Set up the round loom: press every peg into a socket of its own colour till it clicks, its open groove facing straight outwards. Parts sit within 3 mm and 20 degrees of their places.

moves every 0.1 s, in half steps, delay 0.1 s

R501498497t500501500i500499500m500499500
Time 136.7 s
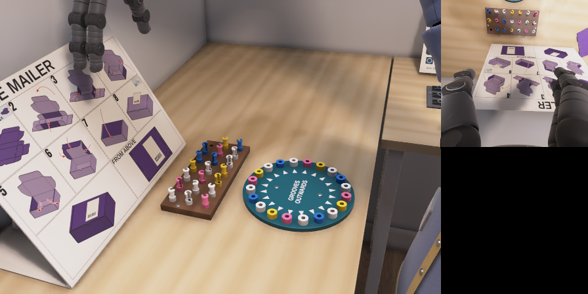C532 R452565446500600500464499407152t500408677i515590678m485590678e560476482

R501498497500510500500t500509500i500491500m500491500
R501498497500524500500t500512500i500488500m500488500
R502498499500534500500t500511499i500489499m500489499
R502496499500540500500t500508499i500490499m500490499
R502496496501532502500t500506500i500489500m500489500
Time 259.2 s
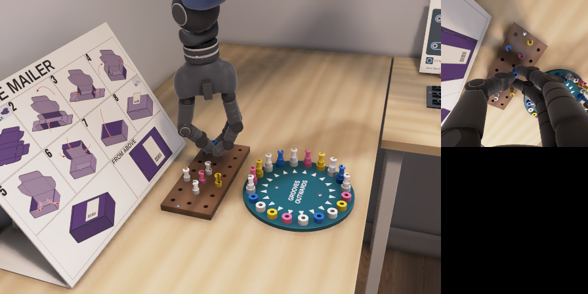C532 R490617443505600504599495511000t500491676i515511678m485505676e589503474

R535480441500534500500
R543488428500544500500e507502510
R547494423499546503500e506504513
R547498423499544503500e504510514
R539502436498538501500e499514513
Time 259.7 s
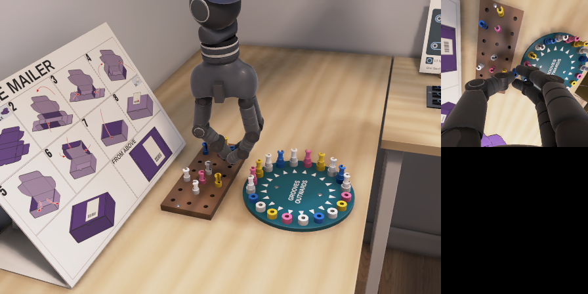C532 R500613427504600502598497478000t500490676i515511678m485505676e592502476

R528508452497528499500e495514511
R517520472499518498500
R509530484
R504528492500502500500
R503520498
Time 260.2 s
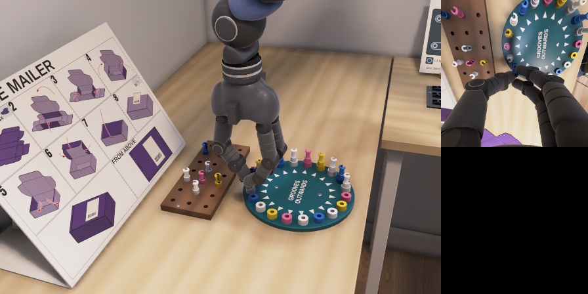C532 R506617416504600501590497457000t500490676i515511678m485505676e590505478

R502512499498500501500
R501506497
R501502497
hold
hold
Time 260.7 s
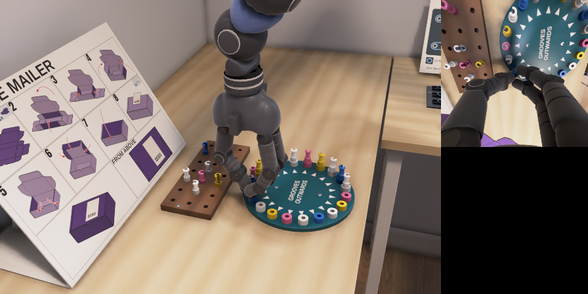C532 R507621416503600500590497456000t500490676i515511678m485505676e589507479

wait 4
R502500499504496499500t500510496i500488495m500495498
R503502498508494502500t500516493i500483493m500490496
Rt500516492i500483492m500491495
R502500496i500482492m500491496
R501502497
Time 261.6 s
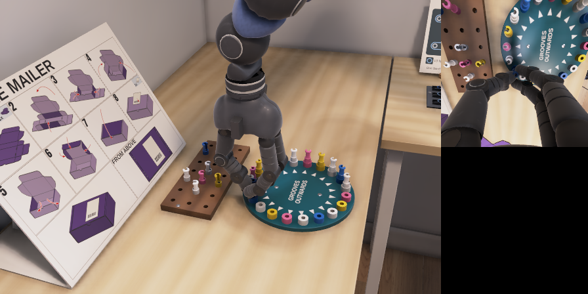C532 R507622416503600504591499459000t500492675i515511678m485503676e589506478

R501506497t500515493
R502512499
R502518499
R502522499
R502526499
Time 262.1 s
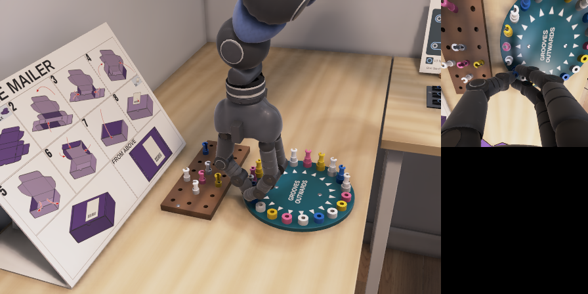C532 R507624416502600504591499459000t500492675i515510678m485503676e588507478

R502520499t500516492i500485494
R502518499
R502508499
R502496499
R502494499e506496501
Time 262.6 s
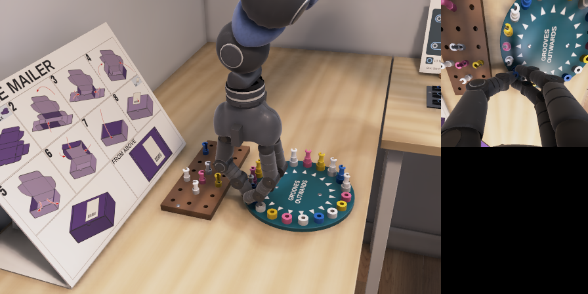C532 R507625416503600504591499459000t500493675i515511678m485503676e587508478

R503494498
R503494498
hold
hold
Rt500508496i500492497m500496498
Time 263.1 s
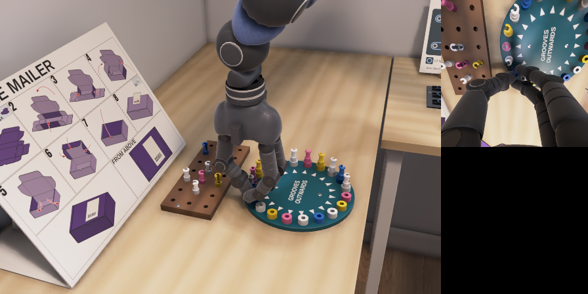C532 R507624416503600504591499459000t500492675i515511678m485503676e588507478

Rt500500499i500499500m500499500
Rt500499500i500501500m500502500
Rt500498500i500503500m500503500
Rt500497500i500504500m500504500
Rt500492500i500508499m500510501
Rt500487500i500509499m500513501
Rt500490501i500505500m500512502
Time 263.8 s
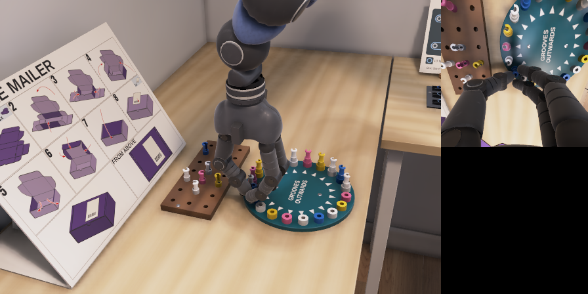C532 R507624416503600504591499459002t500487676i515516678m485508676e588507478

Rt500495501i500502500
Rm500504501
hold
hold
Rm500501500
R501494497
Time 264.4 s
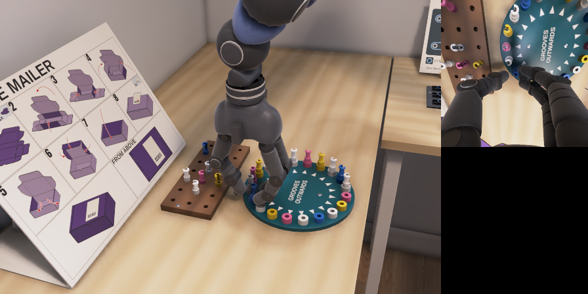C532 R507624416503600504591499459020t500477677i515521678m485520678e588507478

R501488497
R501478497
R500470500
R498468501500504500500
R491470504500512500500
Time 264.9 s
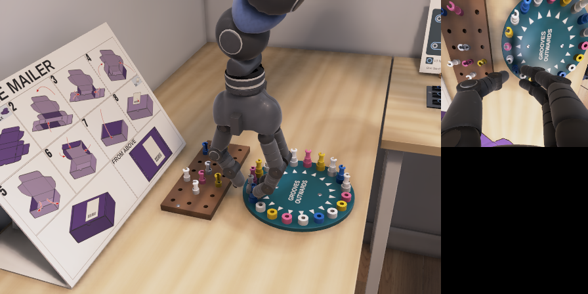C532 R507619416502600504591499459021t500477677i515521678m485521678e589505477

R479476509500524500500
R467484515499542498500e491492482
R455494523499556498500e485490474
R446494526500566500500e477510487
R443498530500572500500e469530504
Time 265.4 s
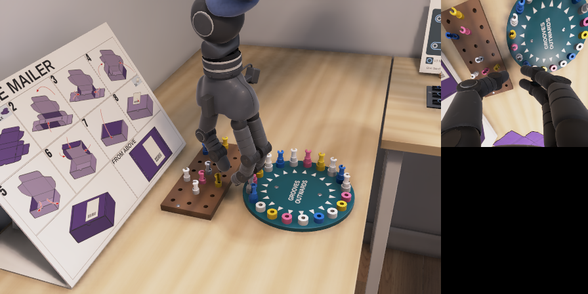C532 R498615421505600502570498429021t500477677i515521678m485521678e588503473

R443498533497574499500e468536509
R443498533498574501500e474524500
R447498533498572501500e482512491
R451496530498570501500e482518498
R457498526499560503500e479528509
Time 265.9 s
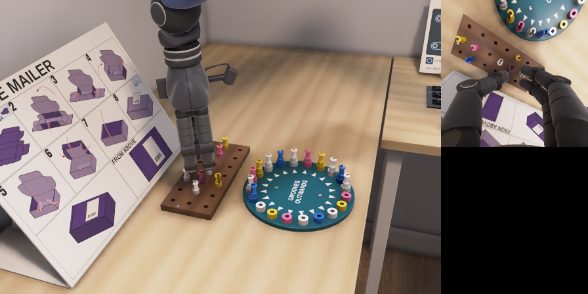C532 R482615430505600495507495400021t500477677i515521678m485521678e582508473

R466502520501546502500e482528512
R477510513501532502500e485526510
R489518505501518502500e491524511
R498518501e492518510
R502510499500502500500e494512506
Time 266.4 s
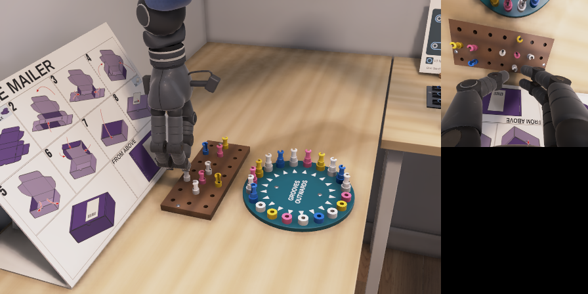C532 R475618435502600494474495403021t500477677i515521678m485521678e578514475

R501504497e495508503
hold
hold
hold
R501508497t500505500i500495500m500496500
R501518497
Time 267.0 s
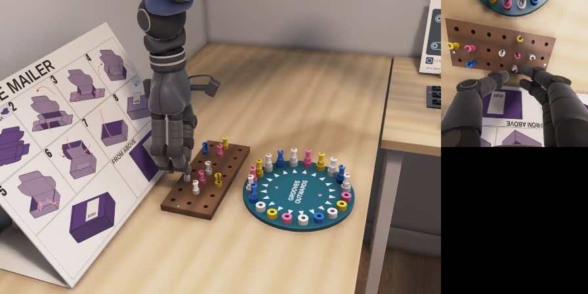C532 R475620435502600494474495404021t500477677i515521678m485521678e577515475

R501522497t500505500i500495500m500496500
R501516497t500505500i500495500m500495500
R502512496t500505500i500495500
R503506498t500505500i500495500m500495500
R502502499t500505500i500495500m500495500
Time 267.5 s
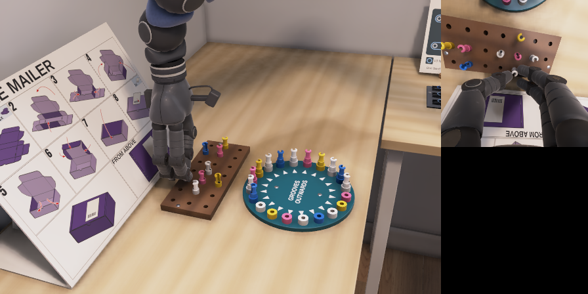C532 R475625434502600494474495404006t500485677i515514678m485515678e576518477

Rt500505500i500495500m500495500
R501494497t500499500i500500499m500495500
R501486497t500502499i500497499m500499500
R501476497t500505497i500495497m500499498
R501466497t500509496i500493497m500497498
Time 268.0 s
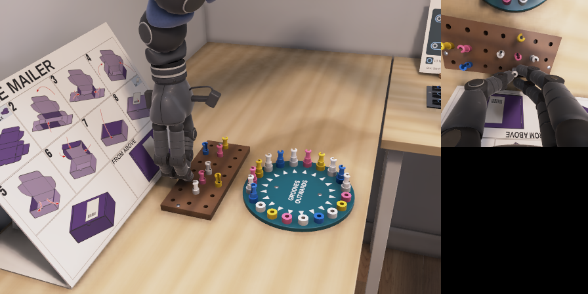C532 R475624434502600494474495404000t500488677i515512678m485508678e576518477

R504462495500496500500i500493497
R508462494500492500500e508480487
R516466487500480500500i500492498e513476487
R526472478500466500500t500505498i500492497e514476488
R541480468500448500500e517472489
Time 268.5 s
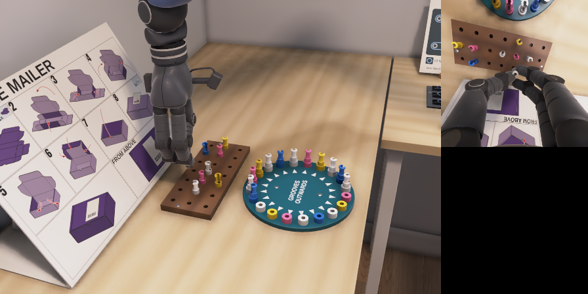C532 R477616433503600494482494402000t500491676i515512678m485506676e579512474

R553488460499434498500e519470490
R558494454499426498500e518470488
R562498452499422498500e519470485
R564498452499422498500e519468482
R566498454499422498500e521468481
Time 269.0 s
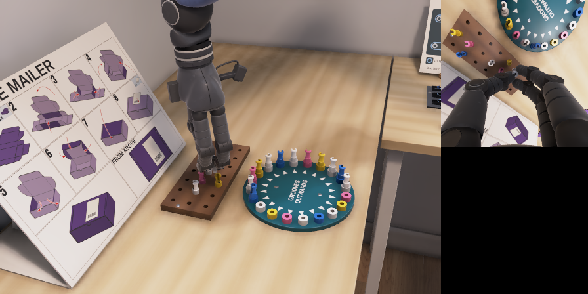C532 R491613423506600496542494410000t500490676i515511678m485506676e585503471

R563498454499424498500
R558498457501430497500
R547500466501444497500
R536504474499458498500
R522516486499474498500e498498497
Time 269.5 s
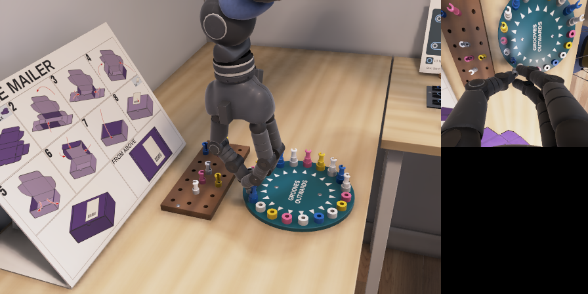C532 R506614412508600502589494455000t500490676i515511678m485506676e591495466

R512526492499488498500e490506499
R504526495
R502520496
R502512499500500500500
R502506499
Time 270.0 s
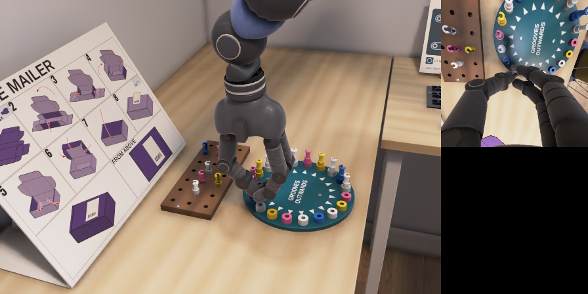C532 R509620410509600502594493467000t500490676i515511678m485506676e590495466

hold
R501498497
hold
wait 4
R502500496503496505500t500510496i500488495m500496498
R504502495504494509500t500516492i500483492m500491495
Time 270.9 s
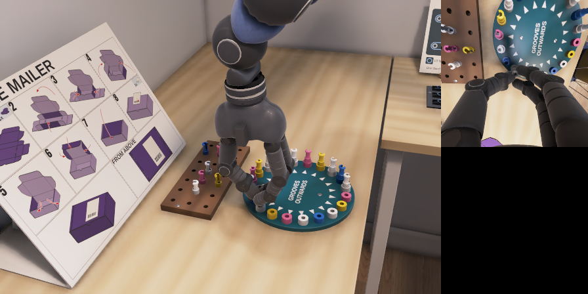C532 R509621410509600502594493467000t500490676i515511678m485506676e590496466

R504502495503496508500
Rt500516492i500484493
R501502497m500493497
R501506497t500510495i500488495m500497499
R502512499t500505498i500491497m500501501
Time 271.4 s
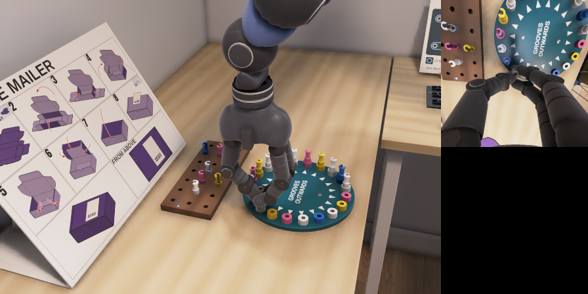C532 R510622409504600504595498470000t500493675i515511678m485504675e591496467

R502516499t500506498m500500501
R502524499t500508497i500489496m500497499
R502530499t500510496i500488495m500495498
R503526501t500512494i500487495m500494497
Rt500513494i500485495m500493497
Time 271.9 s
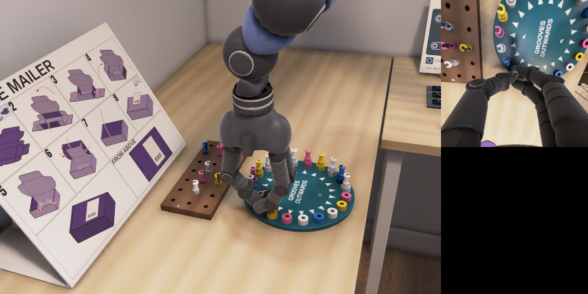C532 R510625409503600505595498470000t500493675i515511678m485505676e589497467

R504506499t500515493i500483494m500492496
R503496501
R503494501
R502494499i500483493
hold
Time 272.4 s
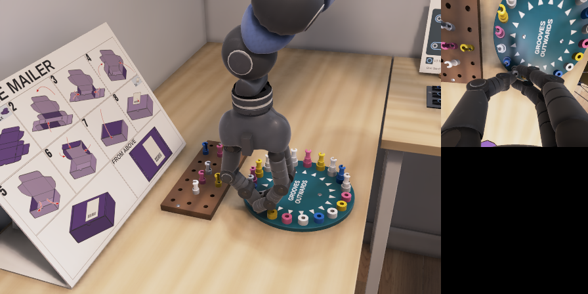C532 R510624409504600504595498470000t500494675i515512679m485504675e589497468

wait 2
Rt500508496i500491496m500496498
Rt500501500i500499500m500499500
Rt500499500i500501500m500502500
Rt500497500i500503500m500503500
Rt500496500i500503500m500504500
Rt500491500i500507499m500509501
Rt500486500i500507499m500512501
Rt500488501m500511502
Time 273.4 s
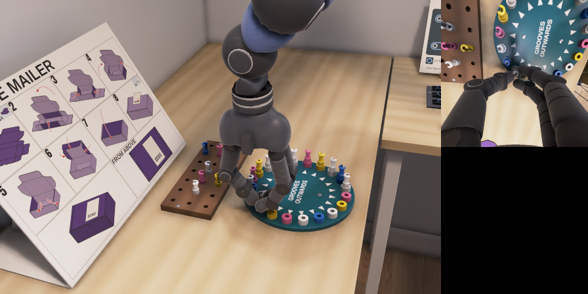C532 R510624409504600504595498470003t500488676i515516679m485509676e590497468

Rt500494501i500502500
Rt500499501m500504501
hold
hold
hold
R502494499
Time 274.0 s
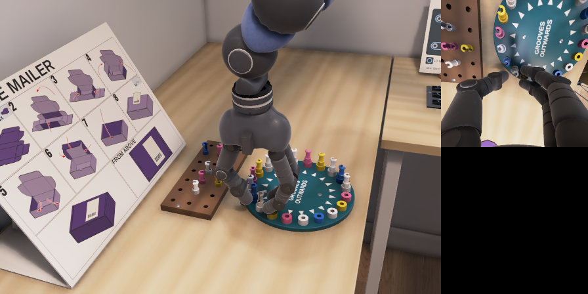C532 R510624409504600504595498470021t500477677i515521678m485521678e590497468

R502486499e507494496
R502478496
R501470497500498500500
R500468500500496500500
R495470503500488500500
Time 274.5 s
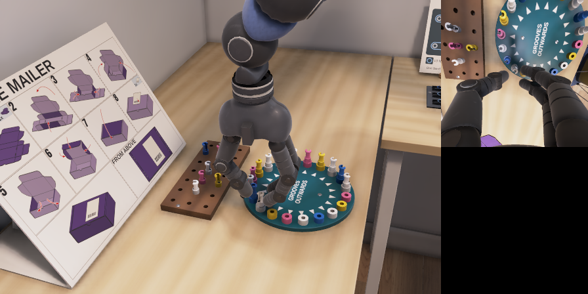C532 R510619409504600504596498471021t500477677i515521678m485521678e592495467

R490476507500476500500
R484484513499460498500
R480494520499446498500
R476498525499438498500e491508504
R473498528500430500500e489510505
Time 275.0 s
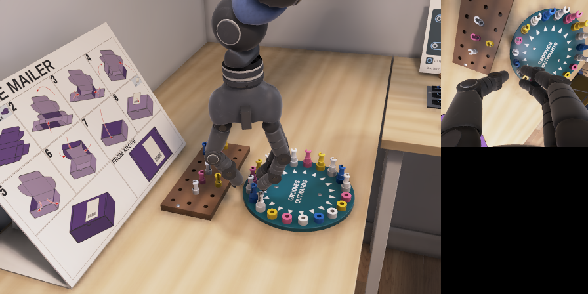C532 R506615414503600505600497506021t500477677i515521678m485521678e594492464

R471498529500428500500e487514509
R473496528502428499500e486518512
R472496530502430499500e485524517
R474498529502434499500e487524516
R478500524502442499500
